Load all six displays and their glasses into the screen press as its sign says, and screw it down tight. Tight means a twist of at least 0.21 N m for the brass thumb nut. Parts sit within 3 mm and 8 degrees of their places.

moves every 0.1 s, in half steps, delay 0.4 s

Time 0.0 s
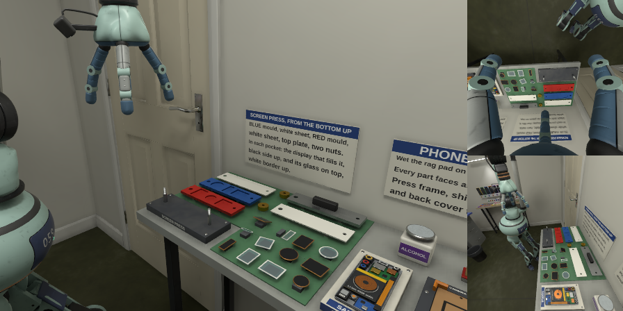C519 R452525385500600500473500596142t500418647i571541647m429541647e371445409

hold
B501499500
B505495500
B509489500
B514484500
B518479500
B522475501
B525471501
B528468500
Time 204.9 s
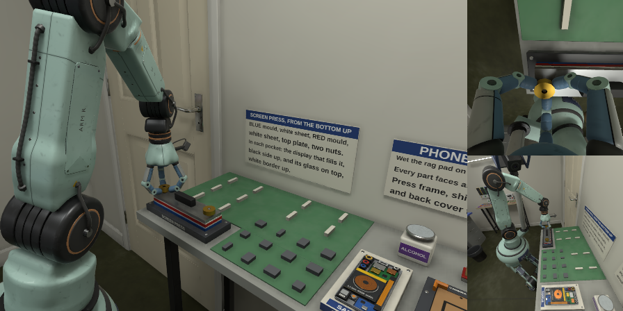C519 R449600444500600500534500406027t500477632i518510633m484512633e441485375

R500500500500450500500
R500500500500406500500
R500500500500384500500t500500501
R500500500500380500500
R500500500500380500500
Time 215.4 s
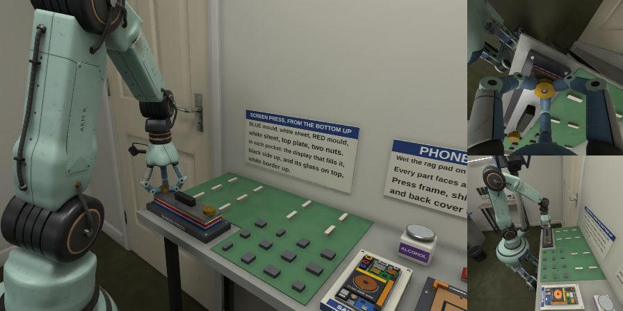C519 R449600444500600500571500571024t500479631i515512632m484510632e441485375

R494498499500618500500
R496498501500620500500t500505497i491492493m509493493
R496496501500620500500t500502499i496497498m503497498
R496496501500604500500t500499500i500501500m499501500
R496498501500522500500t500497500i502502500m497502500
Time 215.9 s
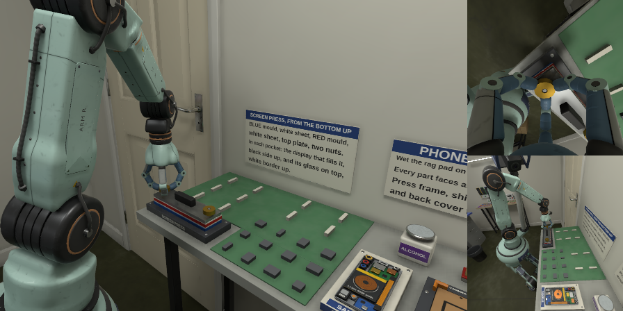C519 R449600444500600500590500456024t500479631i516512632m484511632e441485375

R498498500500430500500t500497500m497501500
R500500500498388500500i501501499
R500500500500380500500t500500499i501499499
R500500502500380500500
R500500500500382498500
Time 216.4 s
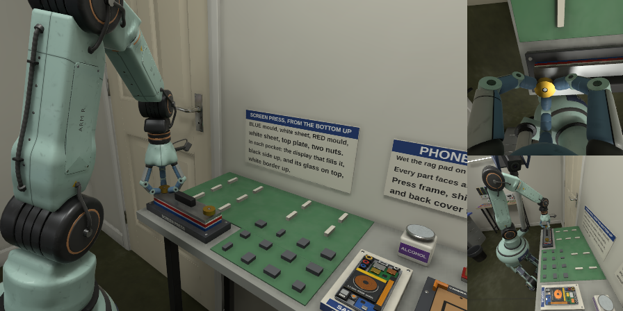C519 R448600444500600500530500405029t500477632i518513633m483512632e440485374

R500500500500382500500
R498500500500380500500
R500500500500380500500
R500500500500382500500
R500500500500382500500m501501499
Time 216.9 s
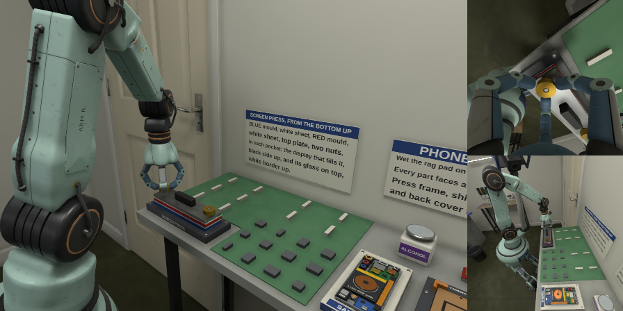C519 R448600444500600500598500482032t500475631i520515633m481512632e441485374

R500500500500380500500
R500500500500380498500
R500500500500382498500
R500500500500382500500
R498500500500380500500
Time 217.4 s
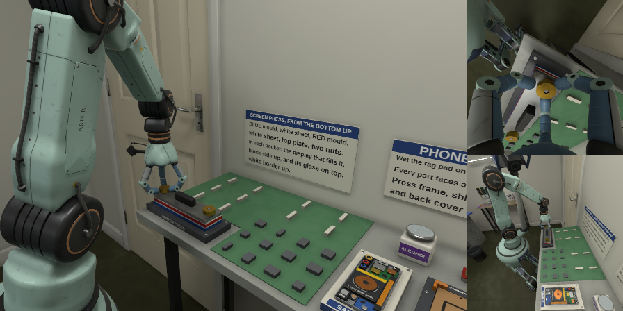C519 R448600444500600500559500581033t500475631i520514632m480512633e441485374

R498500500500382500500m502499499
R500500500500382498500
R500500500500380498500
R500500500500380500500
R500500500500380500500
